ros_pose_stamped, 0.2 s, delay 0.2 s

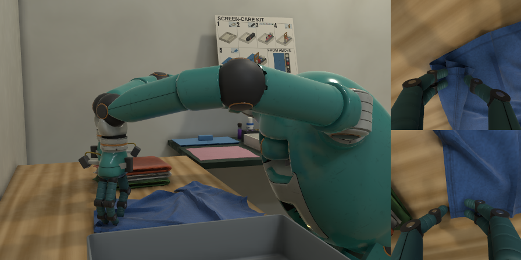R 593 -73 23, -1 0 -100, 23 97 0, 30, tips 0 -24 145, 12 23 147, -12 23 147. L 603 117 32, 1 0 -100, -57 -82 -1, 29, tips 0 24 146, 12 -22 146, -12 -23 146. Base. Camera 711 1057 357, -30 -94 -14, -95 30 0
right_pose: {position: {x: 0.5934, y: -0.0732, z: 0.0226}, orientation: {x: -0.117, y: -0.993, z: 0.001, w: 0.003}}
right_gripper: {position: 0.0305}
right_thumb: {thumb_x: 0.0000, thumb_y: -0.0243, thumb_z: 0.1453}
right_index: {index_x: 0.0115, index_y: 0.0234, index_z: 0.1466}
right_middle: {middle_x: -0.0115, middle_y: 0.0231, middle_z: 0.1465}
left_pose: {position: {x: 0.6028, y: 0.1175, z: 0.0317}, orientation: {x: -0.955, y: 0.297, z: -0.003, w: 0.002}}
left_gripper: {position: 0.0291}
left_thumb: {thumb_x: 0.0000, thumb_y: 0.0236, thumb_z: 0.1458}
left_index: {index_x: 0.0115, index_y: -0.0224, index_z: 0.1464}
left_middle: {middle_x: -0.0115, middle_y: -0.0226, middle_z: 0.1461}
base: {forward: 0.0000, left: 0.0000, turn_left: 0.000}

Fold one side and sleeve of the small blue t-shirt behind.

right_pose: {position: {x: 0.5934, y: -0.0732, z: 0.0167}, orientation: {x: -0.117, y: -0.993, z: 0.001, w: 0.003}}
right_gripper: {position: 0.0306}
right_thumb: {thumb_x: 0.0000, thumb_y: -0.0236, thumb_z: 0.1449}
right_index: {index_x: 0.0115, index_y: 0.0230, index_z: 0.1465}
right_middle: {middle_x: -0.0115, middle_y: 0.0239, middle_z: 0.1464}
left_pose: {position: {x: 0.6030, y: 0.1175, z: 0.0249}, orientation: {x: -0.955, y: 0.297, z: -0.003, w: 0.002}}
left_gripper: {position: 0.0287}
left_thumb: {thumb_x: 0.0000, thumb_y: 0.0231, thumb_z: 0.1452}
left_index: {index_x: 0.0115, index_y: -0.0220, index_z: 0.1464}
left_middle: {middle_x: -0.0115, middle_y: -0.0226, middle_z: 0.1462}
base: {forward: 0.0000, left: 0.0002, turn_left: 0.000}
